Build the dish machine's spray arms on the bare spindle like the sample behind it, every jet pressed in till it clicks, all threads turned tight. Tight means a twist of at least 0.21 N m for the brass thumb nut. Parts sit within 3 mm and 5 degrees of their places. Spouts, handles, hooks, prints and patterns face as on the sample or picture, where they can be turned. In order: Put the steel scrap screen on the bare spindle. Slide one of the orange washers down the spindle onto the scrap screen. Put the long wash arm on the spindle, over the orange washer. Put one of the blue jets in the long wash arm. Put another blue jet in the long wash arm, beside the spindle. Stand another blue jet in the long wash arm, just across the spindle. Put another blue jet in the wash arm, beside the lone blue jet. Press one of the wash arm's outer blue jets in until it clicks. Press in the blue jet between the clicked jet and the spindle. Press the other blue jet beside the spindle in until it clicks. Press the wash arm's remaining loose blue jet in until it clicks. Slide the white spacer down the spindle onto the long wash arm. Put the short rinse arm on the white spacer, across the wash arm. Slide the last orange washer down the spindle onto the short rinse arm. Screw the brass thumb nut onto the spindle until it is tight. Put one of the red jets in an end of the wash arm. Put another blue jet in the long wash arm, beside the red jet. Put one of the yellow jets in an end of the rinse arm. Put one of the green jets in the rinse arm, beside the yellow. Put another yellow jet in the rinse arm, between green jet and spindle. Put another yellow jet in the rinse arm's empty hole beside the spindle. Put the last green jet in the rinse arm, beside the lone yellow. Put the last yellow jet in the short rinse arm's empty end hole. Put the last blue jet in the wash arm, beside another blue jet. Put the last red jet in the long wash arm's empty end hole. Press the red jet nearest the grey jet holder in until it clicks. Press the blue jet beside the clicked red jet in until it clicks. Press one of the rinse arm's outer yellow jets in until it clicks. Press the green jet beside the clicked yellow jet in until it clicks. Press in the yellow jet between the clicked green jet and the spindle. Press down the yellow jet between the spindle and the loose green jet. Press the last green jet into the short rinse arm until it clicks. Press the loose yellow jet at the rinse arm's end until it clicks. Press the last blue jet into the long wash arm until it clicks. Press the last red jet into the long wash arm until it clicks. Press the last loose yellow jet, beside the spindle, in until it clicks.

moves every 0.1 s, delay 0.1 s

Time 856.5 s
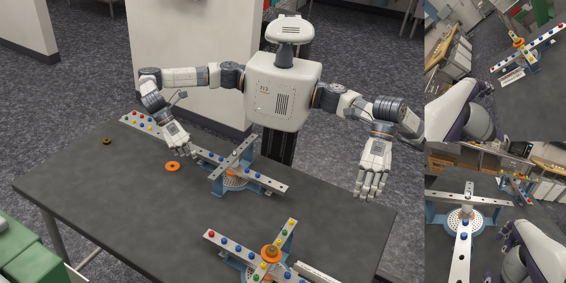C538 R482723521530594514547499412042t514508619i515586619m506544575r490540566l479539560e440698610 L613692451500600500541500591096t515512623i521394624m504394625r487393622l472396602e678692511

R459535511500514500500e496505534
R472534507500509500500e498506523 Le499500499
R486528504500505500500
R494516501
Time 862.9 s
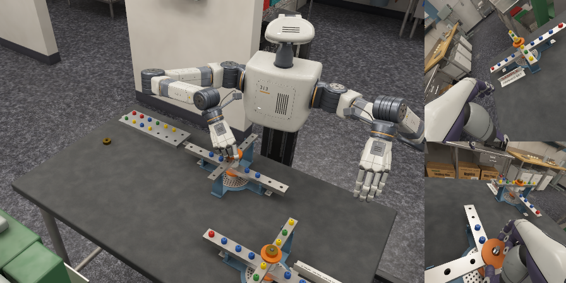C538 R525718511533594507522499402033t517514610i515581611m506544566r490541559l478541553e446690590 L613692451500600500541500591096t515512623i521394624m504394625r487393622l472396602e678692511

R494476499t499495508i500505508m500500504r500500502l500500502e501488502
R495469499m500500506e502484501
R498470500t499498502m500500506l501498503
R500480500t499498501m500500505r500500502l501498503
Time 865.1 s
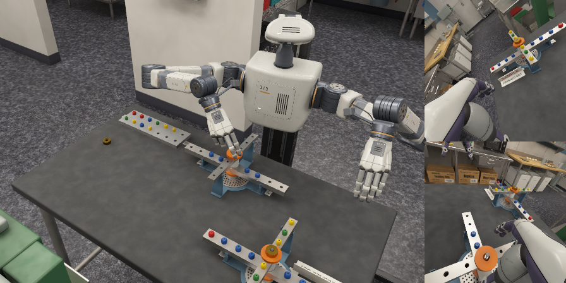C538 R521705512533594506522499402087t515496625i524597626m506600626r490540566l478539559e447684591 L613692451500600500541500591096t515512623i521394624m504394625r487393622l472396602e678692511

R448503520499499504500t500509500i500491500m500488500
R444507521499498504500t500510500i500491500m500488500e486510542
R444509521499498504500t500511500i500491500m500488500e488509544
R444510520499499505500t500503500i500500499m500498500
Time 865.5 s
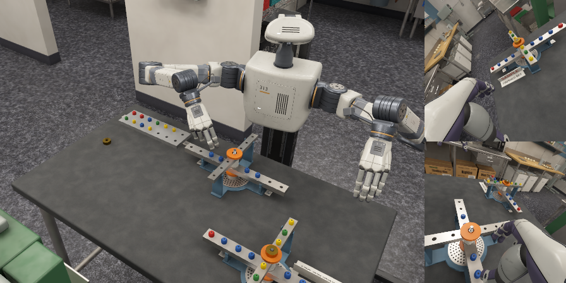C538 R502707520528596505523498403058t515511625i524584626m506585625r490540566l478539559e441688605 L612692451500600500541500591096t515512623i521394624m504394625r487393622l472396602e678692511

R444510521499499505500t501521497i499491499m500490498r500500498l501500499
R445510520499499505500t500502500i500496500m501496500r500500501l501500500
R444511521500499504500t500503499i500496500m500496500r500500501
R444512520499499504500t499492500l500500501
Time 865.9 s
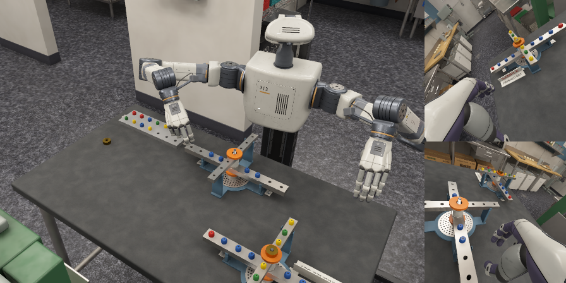C538 R481711528522597504525498403039t516522624i523577625m506577625r490540565l479539559e439692621 L613692451500600500541500591096t515512623i521394624m504394625r487393622l472396602e678693511

R443512521499499504500
R444513521499498505500
R445513521499498505500
R444513520499499505500
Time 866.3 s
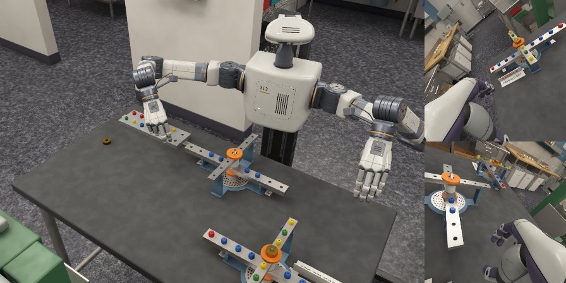C538 R460715537517599503527499404046t515516624i523577625m506577625r490540566l479539560e439696633 L613692451500600500541500591096t515512623i521394624m504394625r487393622l472396602e678693511

R445514520499499505500
R445514520499499505500e504500517
R445515521499499505500e503499515
R444514521499499504500
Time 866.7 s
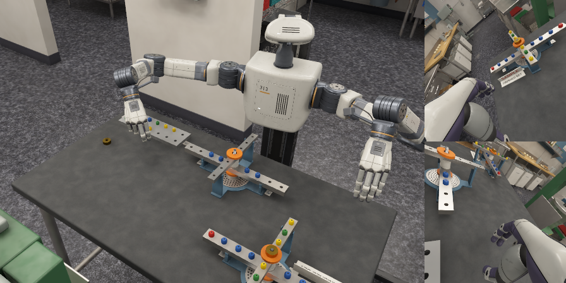C538 R439721545511599502528499404046t515516624i523577625m506577625r490540566l479539560e440697641 L613692451500600500541500591096t515512623i521394624m504394625r487393622l472396602e678693511

R445515521499499504500
R445516520499499505500
R446517520499499505500
R446518520499499505500
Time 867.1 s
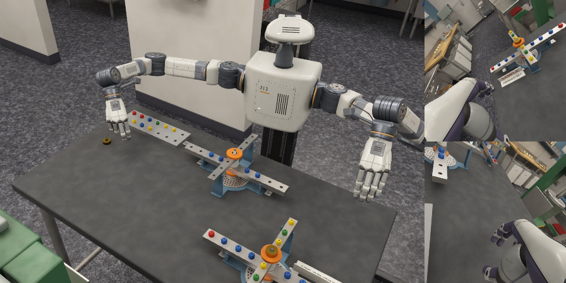C538 R418726553505600501529499404046t515516624i523577625m506577625r490540566l479539560e441697645 L613692451500600500541500591096t515512623i521394624m504394625r487393622l472396602e678693511

R449519519499499504500
R458522515500499504500
R471522510500499503500
R485515505
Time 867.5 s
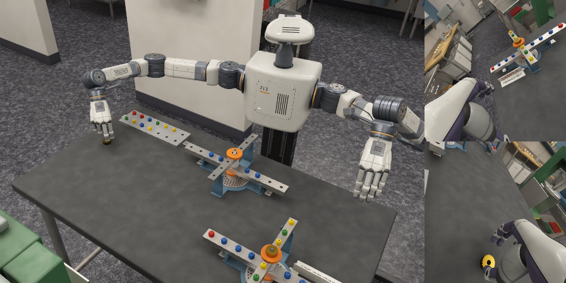C538 R400734561501600500531500405046t515516624i523577625m506577625r490540566l479539560e441699644 L612692451500600500541500591096t515512623i521394624m504394625r487393622l472396602e678693511

hold
hold
hold
hold
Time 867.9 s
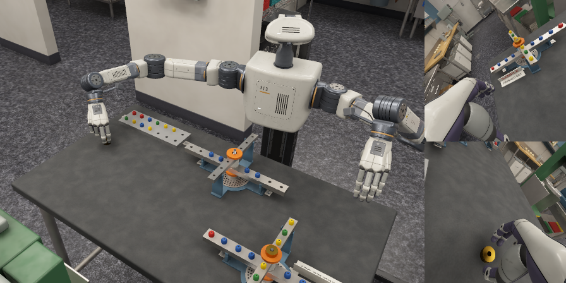C538 R398737562500600500531500405046t515516624i523577625m506577625r490540566l479539560e440699643 L613692451500600500541500591096t515512623i521394624m504394625r487393622l472396602e678693511

R501507499t500505500i500495500m500495500
R501513498
R501514498t500505500i500495500
R501509499t500504500i500495500m501495500
R501504500t500503500i500495500m501495500
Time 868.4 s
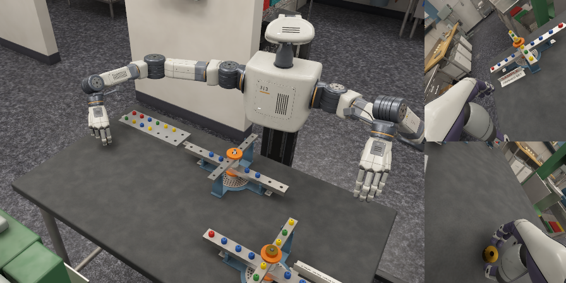C538 R398740561500600500531500405037t515520624i523573625m506573625r490540566l479539560e441700643 L613692451500600500541500591096t515512623i521394624m504394625r487393622l472396602e678693511

Rt500503500i500495500m500495500
Rt500503500i500495500m500495500
Rt500503500i500495500m500495500
Rt500504500i500495500m500495500
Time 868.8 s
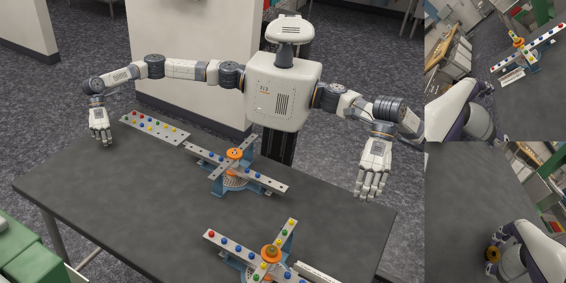C538 R398741561500600500531500405028t515524624i523567625m506567625r490540566l479539560e441700643 L613692451500600500541500591096t515512623i521394624m504394625r487393622l472396602e678693511

Rt500499500i500495500m500501500
Rt500504499i500498499m500498499
R500499500t501512497i499496498m500494497r500500497l500500498
R505490498500499500500t502519495i499494497m499491496l501500497
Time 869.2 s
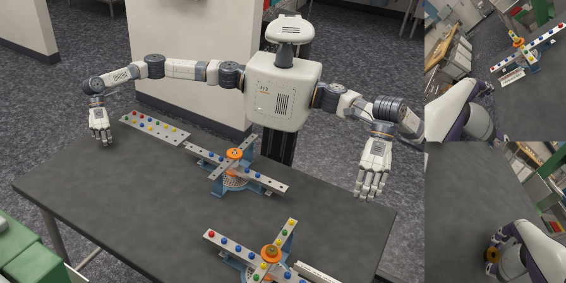C538 R398741561500600500531500405026t515523624i524563626m506566625r490540566l479539560e441700643 L613692451500600500541500591096t515512623i521394624m504394625r487393622l472396602e678693511

R513479495500498500500t501515497i499495499m499494498r500500497
R529473489500495500500i499494499m499493498r500500497l501501497
R544473484500493500500t501514497r500500497
R554476481500491500500t501516496i499492498m500491497l500500498
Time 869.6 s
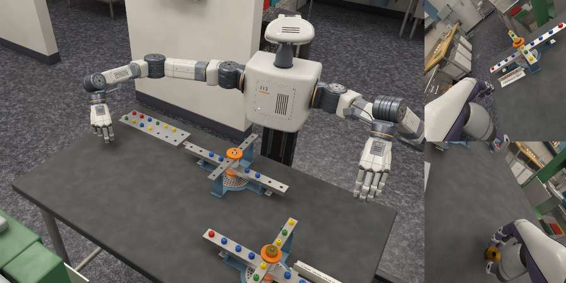C538 R403735559500600500533500406023t515526624i523563625m506565625r490540563l479539556e441699644 L612692451500600500541500591096t515512623i521394624m504394625r487393622l472396602e678693511

R557477480500491500500t501518495i499491497m500490496r500500497l500500498
R558479480500491499500l500500498e500495495
R558480480500491499500t501519495r500501497l500501498e499494491
R558482480500491499500l500501498e499495488
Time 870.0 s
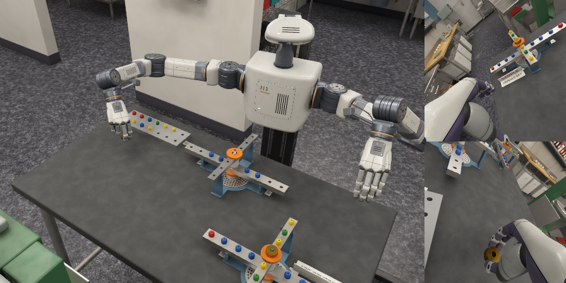C538 R423727551499600500544501410022t515526624i524563625m506565625r490540559l479540554e441698643 L613692451500600500541500591096t515512623i521394624m504394625r487393622l472396602e678692511

R558483480500491500500e498496484
R558482479500491500500r500501499
R558482479500491499500r500501499l500501499
R559483479500491499500
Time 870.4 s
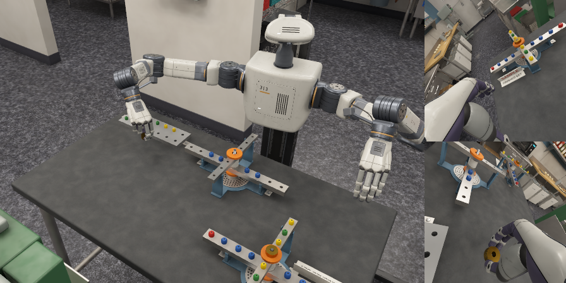C538 R445720543499600500554501416022t515526624i524563625m506565625r490541557l478541552e440696638 L613692451500600500541500591096t515512623i521394624m504394625r487393622l472396602e678693511

R558484479500491499500
R558484480500491500500r499501499e500490467
R558484480500491500500
R559485480500491500500
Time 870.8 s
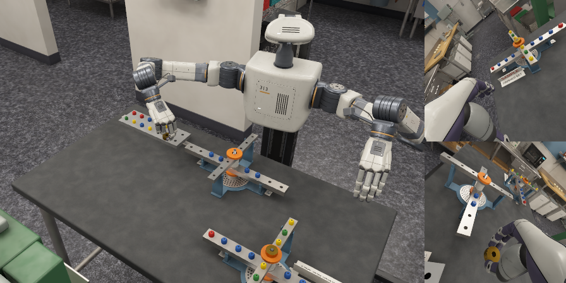C538 R466714534500600500564501423022t515526624i524563625m506565625r490542556l478542551e439694626 L613692451500600500541500591096t515512623i521394624m504394625r487393622l472396602e678692511

R559486479500491499500
R559487478500490499500
R559487478500490500500e512487453
R560488479500491500500e515486453
